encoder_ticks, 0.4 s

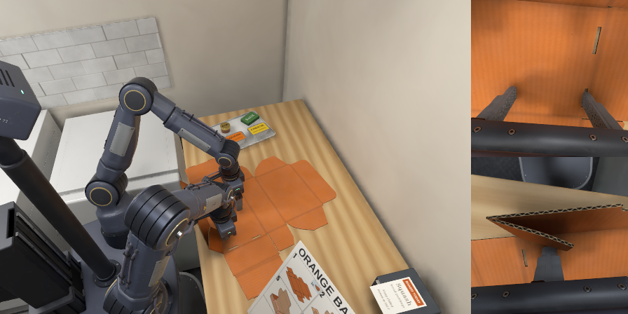R joints -32 27 -4 119 -22 46 45, 351 -70 21, 0 0 -100, 1 100 0, 0. L joints -22 38 1 100 -25 52 38, 445 67 15, 1 0 -100, 1 100 0, 100. Torso joints 499. Base. Camera 209 -588 933, 26 65 -72, 90 -43 -6
1687,2357,1999,3397,1795,2572,2563,0,1803,2475,2058,3191,1769,2642,2484,100,499,0,0,2048

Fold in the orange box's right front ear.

1772,2327,1978,3387,1789,2582,2458,0,1809,2489,2056,3199,1765,2625,2477,100,498,0,0,2048
